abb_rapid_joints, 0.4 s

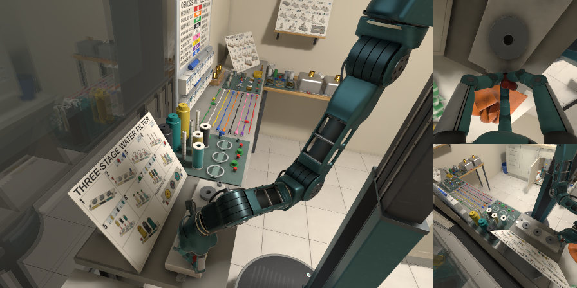R joints -59 17 91 -30 -79 -133, 355 350 53, 2 0 -100, -98 -18 -2, 8, tips 0 -11 149, 11 6 149, -11 7 149. Torso joints 764. Base. Camera 209 704 697, 27 -78 -56, -92 -38 9
MoveAbsJ [-59.1,17.0,90.5,-30.3,-79.3,-132.9], vmax, fine, tool0;
g_MoveTo 8.2;
Set_thumb [0.0,-11.3,148.9];
Set_index [11.1,6.4,149.0];
Set_middle [-11.4,6.6,149.1];
Set_torso [764.5];
Set_base [0.0,0.0,0.0];

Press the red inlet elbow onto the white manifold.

MoveAbsJ [-59.0,17.2,86.5,-30.5,-76.4,-131.3], vmax, fine, tool0;
g_MoveTo 45.9;
Set_thumb [0.0,23.8,118.9];
Set_index [-30.7,-17.4,100.4];
Set_middle [30.7,-17.4,99.9];
